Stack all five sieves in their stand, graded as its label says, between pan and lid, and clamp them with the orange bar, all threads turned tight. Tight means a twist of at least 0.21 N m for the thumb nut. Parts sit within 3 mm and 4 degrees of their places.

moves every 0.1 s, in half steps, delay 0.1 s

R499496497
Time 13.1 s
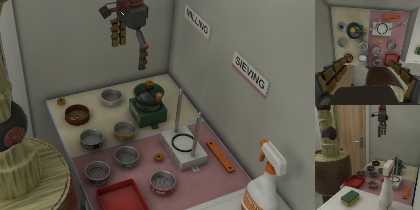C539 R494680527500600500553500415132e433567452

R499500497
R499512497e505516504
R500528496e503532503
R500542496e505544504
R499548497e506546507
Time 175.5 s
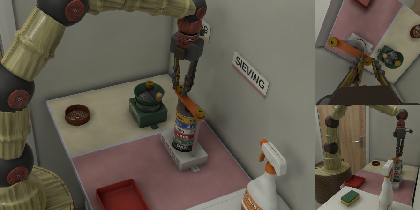C539 R536708533500600500414500551027e459608468

hold
hold
R497498497500500500500
R496498498
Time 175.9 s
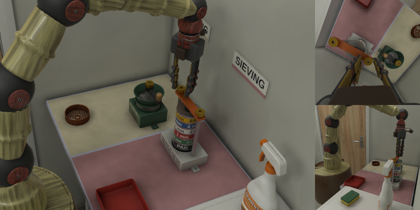C539 R537708533500600500414500551040e459608468

hold
hold
hold
R500478496
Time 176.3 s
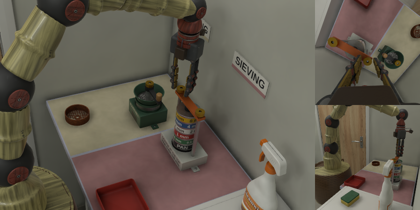C539 R537708533500600500414500551040e459608468

R496460494500500500530
R480446487
R456446476
R432450466
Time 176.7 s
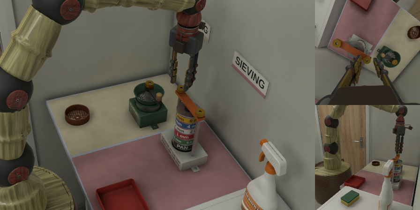C539 R534701532500600500414500551041e456606466

R422458460
R427466462
R440472467
R459482478
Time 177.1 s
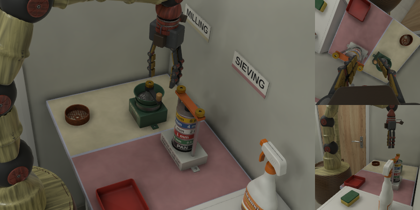C539 R519693524501600501414500551070e443601457

R474488484
R486492492
hold
hold
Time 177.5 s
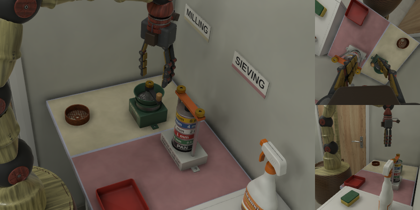C539 R514691522500600500414500551070e438599453

hold
hold
hold
hold
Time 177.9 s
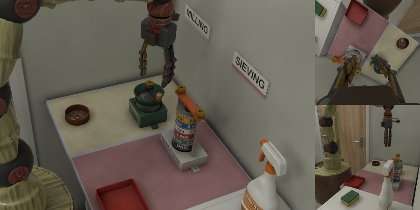C539 R514691522500600500414500551070e438599453

hold
hold
hold
hold
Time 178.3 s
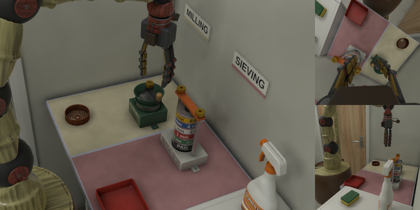C539 R514691522500600500414500551070e438599453

done
